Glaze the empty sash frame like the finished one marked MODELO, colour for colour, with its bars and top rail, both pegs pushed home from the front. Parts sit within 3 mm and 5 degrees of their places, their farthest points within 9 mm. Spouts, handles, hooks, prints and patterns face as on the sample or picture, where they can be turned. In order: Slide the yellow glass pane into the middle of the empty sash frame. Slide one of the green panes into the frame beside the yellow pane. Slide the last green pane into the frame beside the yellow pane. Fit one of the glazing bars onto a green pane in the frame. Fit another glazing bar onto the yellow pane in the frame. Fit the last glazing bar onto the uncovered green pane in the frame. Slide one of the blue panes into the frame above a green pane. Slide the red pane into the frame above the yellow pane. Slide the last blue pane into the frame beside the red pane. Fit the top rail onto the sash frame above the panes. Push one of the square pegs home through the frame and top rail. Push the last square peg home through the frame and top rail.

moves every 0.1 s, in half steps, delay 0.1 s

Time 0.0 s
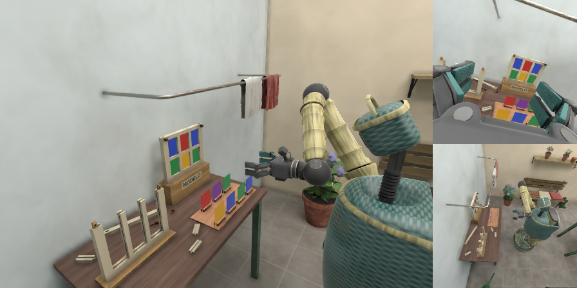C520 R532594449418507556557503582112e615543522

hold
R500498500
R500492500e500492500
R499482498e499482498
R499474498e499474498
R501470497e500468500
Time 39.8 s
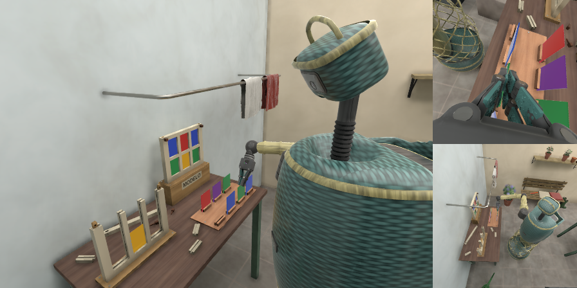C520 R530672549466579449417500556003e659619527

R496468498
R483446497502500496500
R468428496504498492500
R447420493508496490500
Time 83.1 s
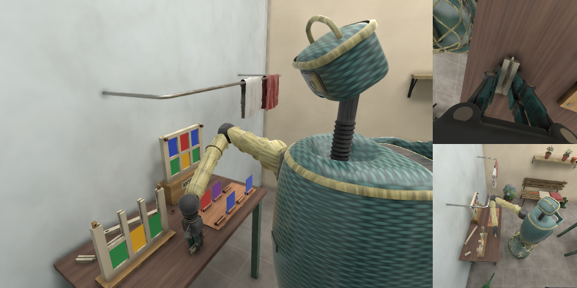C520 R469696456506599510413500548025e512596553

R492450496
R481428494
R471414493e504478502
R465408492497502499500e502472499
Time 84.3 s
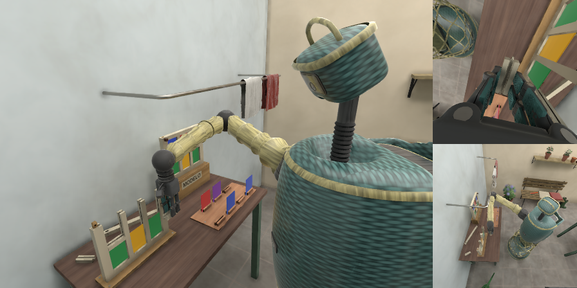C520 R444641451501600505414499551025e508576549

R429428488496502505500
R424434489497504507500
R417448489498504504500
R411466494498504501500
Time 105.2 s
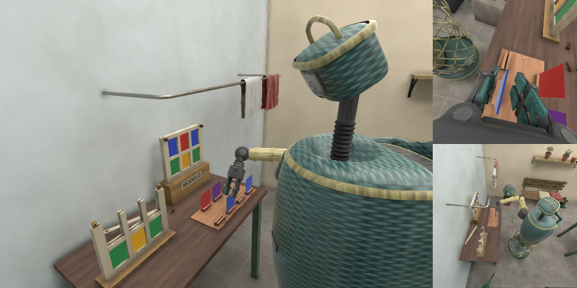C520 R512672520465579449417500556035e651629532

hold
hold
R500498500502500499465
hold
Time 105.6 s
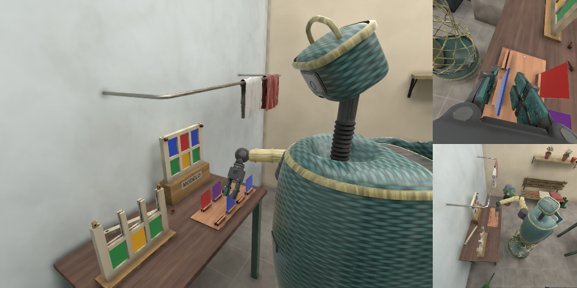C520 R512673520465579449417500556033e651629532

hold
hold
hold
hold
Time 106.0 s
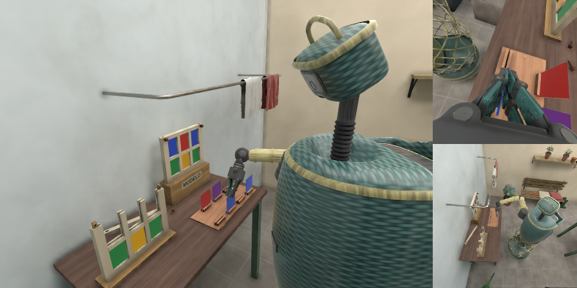C520 R512673520465579449417500556003e651629532

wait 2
R499486498
R498470497
R489448491499500498500
R474430484498498497500
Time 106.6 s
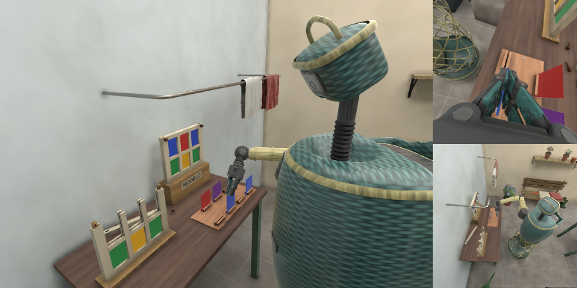C520 R511668520466579449417500556003e651628532

R456424475497496492500
R442426465496496491500
R434428461497496492500
R432430457495494493500
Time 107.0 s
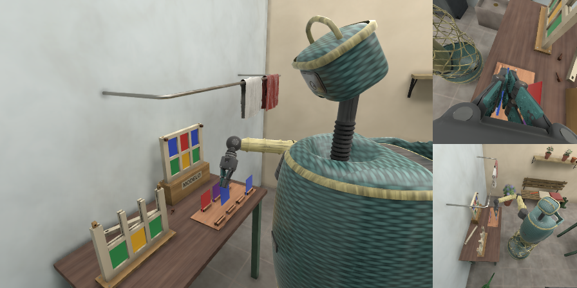C520 R501652514472580447416506554003e639623542

R429432454497494495500
R428436452498496497500
R428438448497498499500e407466545
R428444445
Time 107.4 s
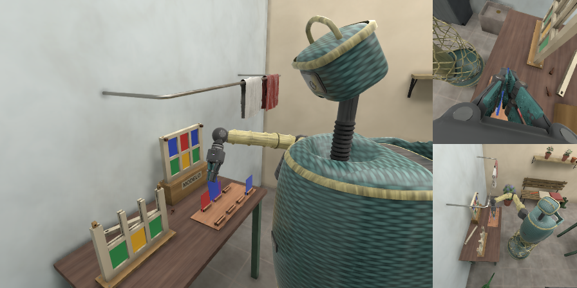C520 R486637504477580445414510551003e618617555

R427448443498500504500
R426452442
R425454440499500506500
R424454439500500507500
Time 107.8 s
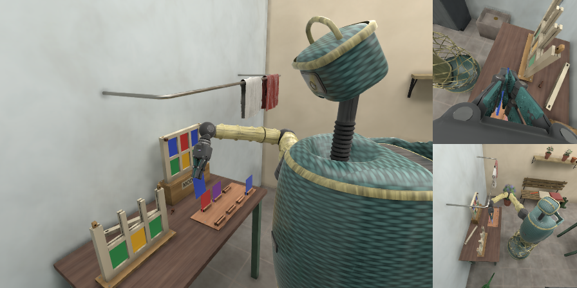C520 R469626491476579443414510550003e596610563

R425454437499500506500
R425454437499500506500
R425456437500500507500
R427458436500502507500
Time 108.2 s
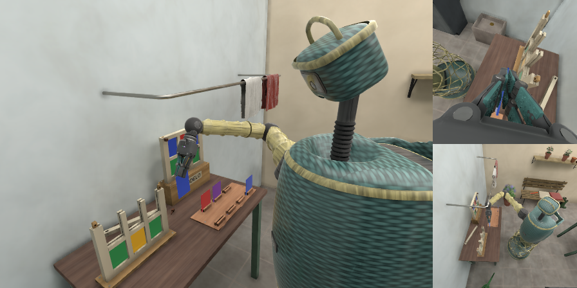C520 R453616477473578443413506549003e574601566

R426458435499502506500
R426460435499502506500
R424462436500502507500
R424462436500502507500
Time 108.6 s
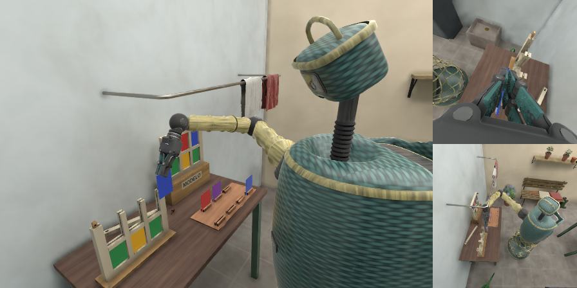C520 R437607463470577443414504550003e551591565

R423466434499504506500
R422472432501504504500e405464471
R420482434
R420494434502504503500
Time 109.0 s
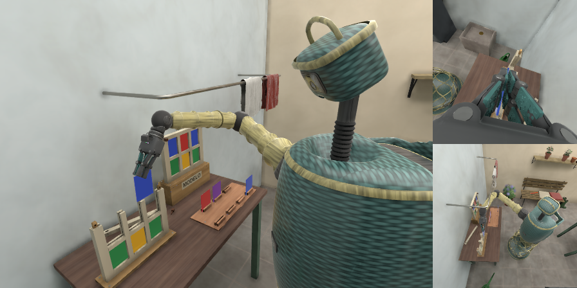C520 R417600446467576444414501552003e524579557

R419506435504506502500
R420514434503506501500
R426520439504504499500
R436524449504504499500
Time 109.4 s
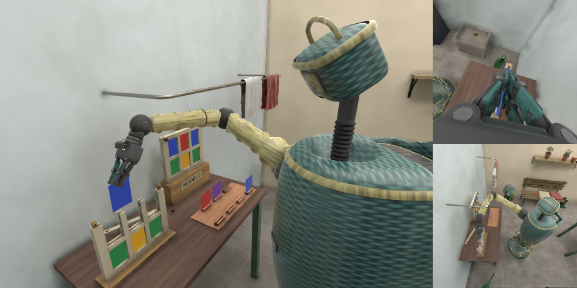C520 R402602433466577447416500554003e509574549

R455520466
R473512482502502499500
R488506494500502500500
hold
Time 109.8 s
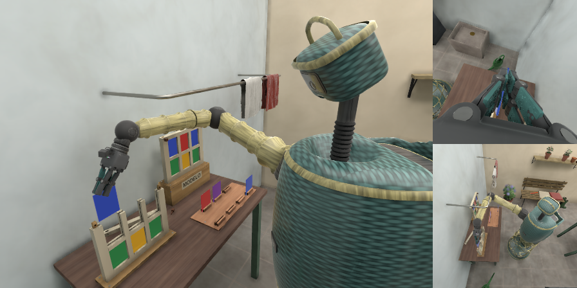C520 R393605426466579449417500556003e497571541

hold
hold
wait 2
R501498502
hold
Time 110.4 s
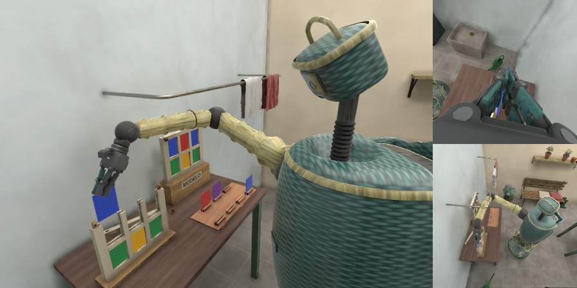C520 R393606426465578449417500556003e497571541

hold
R502500499
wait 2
R501502497
R499506496502500499500
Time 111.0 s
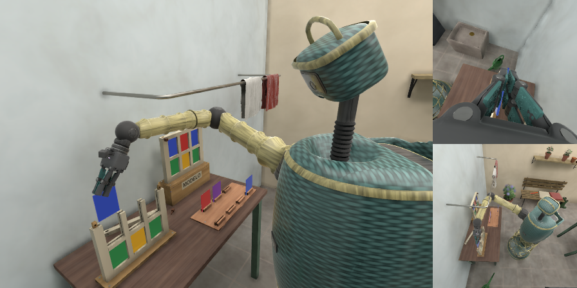C520 R393606426465578449417500556003e497571542

R499508496
R499508496
R501510497e494512499
R502514499
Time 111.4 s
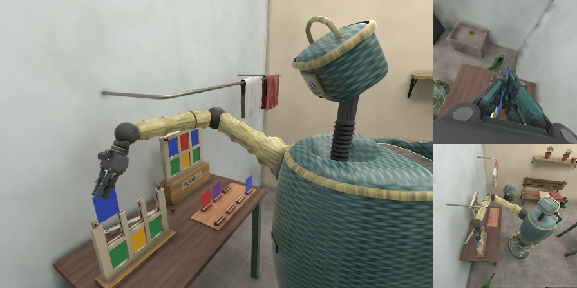C520 R393608425466579449417500556003e496571541

R500518500
R500516500
hold
hold
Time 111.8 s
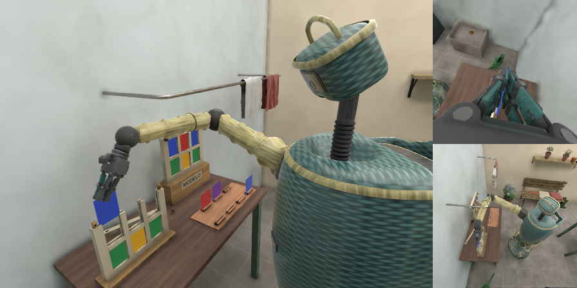C520 R393611426466579449417500556003e496573542

hold
hold
R501510497
R501524497
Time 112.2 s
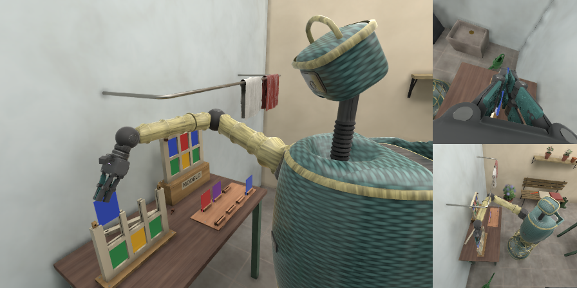C520 R393612426466579449417500556003e496574542

R502544499
R502560499
R502568499
R502566499
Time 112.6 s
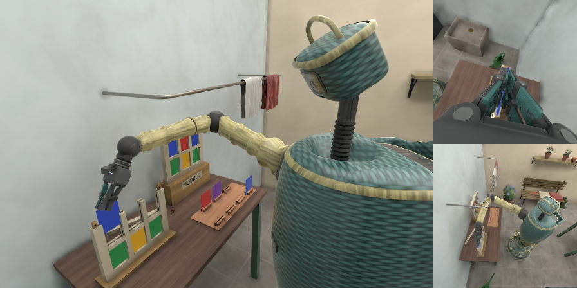C520 R393623425466579449417500556003e496576542

R502558499
R502546499
R502532499
R502520499
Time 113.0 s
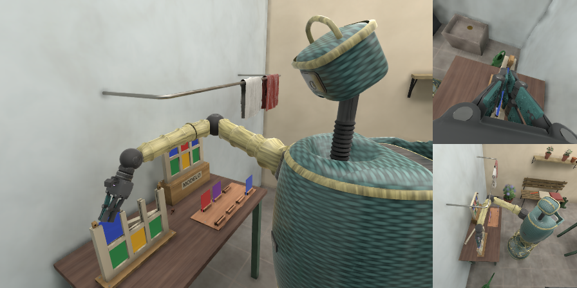C520 R393635426466579449417500556003e495581542

R503508498
hold
hold
hold
R502502496500500500518
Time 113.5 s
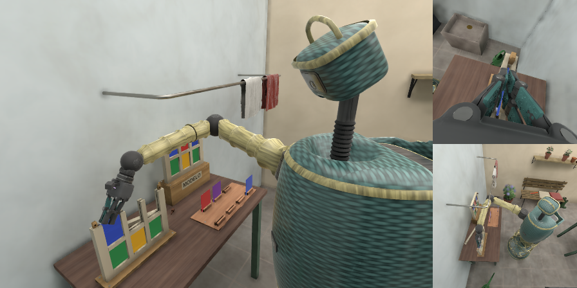C520 R393636426465579449417500556003e495581542

hold
hold
R500498500
R502492503
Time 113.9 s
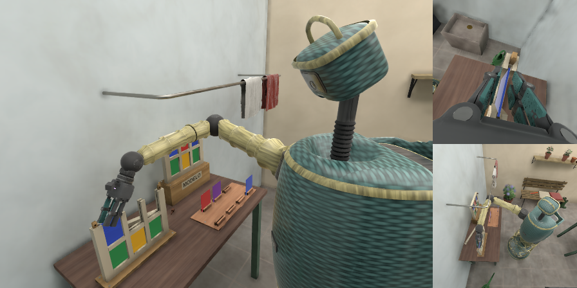C520 R393637425465579449417500556024e495581542

R505480507
R513460515
R524440527
R542438544e554498533
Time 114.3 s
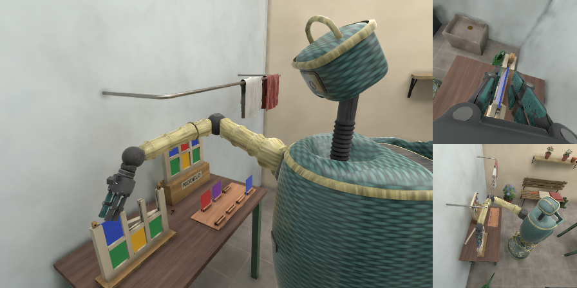C520 R396629429465579449417500556024e500579545

R565450555501498502500
R578468563499498503511
R584478566
R585490567500498500500
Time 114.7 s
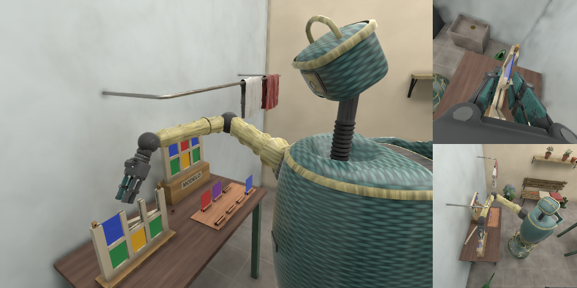C520 R409621441464578449417498556028e514581553

R587500566501498502500
R587512566
R585522567
R581530568
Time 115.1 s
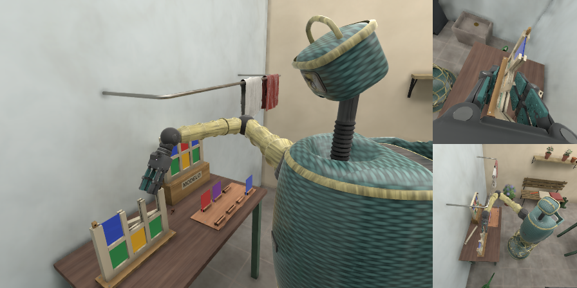C520 R428622456463578449417497555035e538588562

R578534570501500497500
R573538574499500496500
R568542577499498496500
R561546582
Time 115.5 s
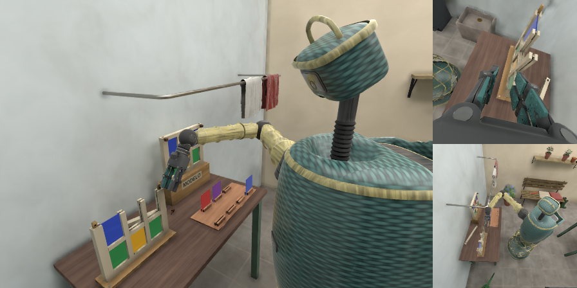C520 R444629473464578449417498555035e563597566

R558548581
R557550582501500497500e600528490
R553548585
R549550585502500496500
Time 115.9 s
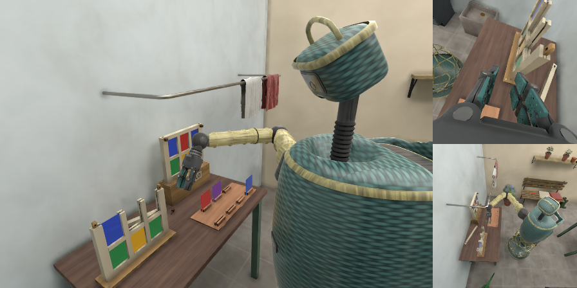C520 R457640491465578448416499555035e586606565

R548550584
R548552584
R549552585500502500500
R546548580
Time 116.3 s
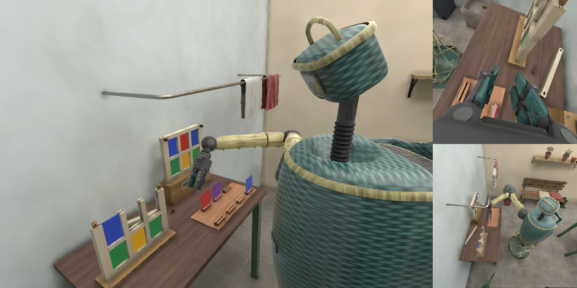C520 R469653513465578448417499556035e608612559

R543544573
R534536559
R523526540e520498491
R512512521
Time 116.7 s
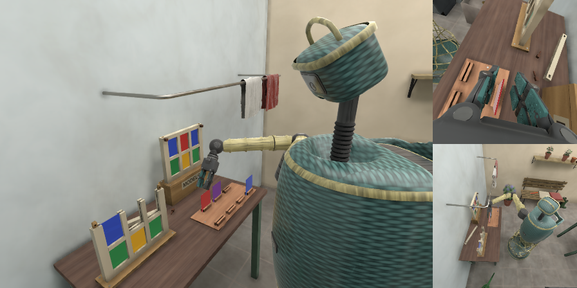C520 R476661526465578448417500556035e617615556

hold
hold
R499498496
hold
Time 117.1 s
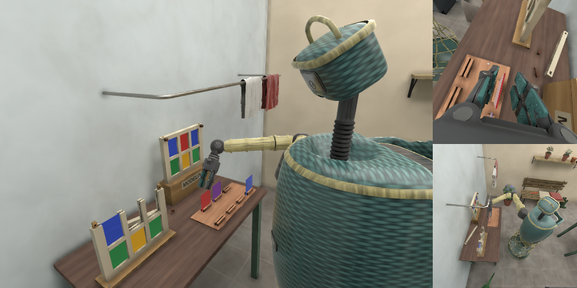C520 R477661527465578449417500556035e618614556

hold
hold
R498498497
hold
hold
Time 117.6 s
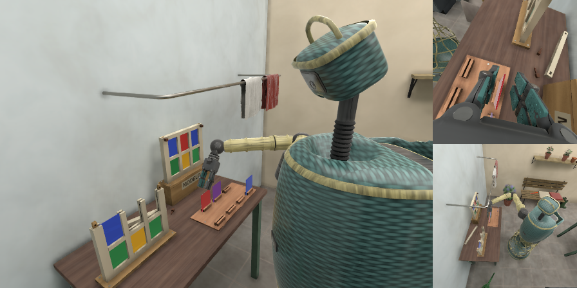C520 R476661527465578449417499556035e617614556

hold
R502510499
R502524499501500497500
R501536497
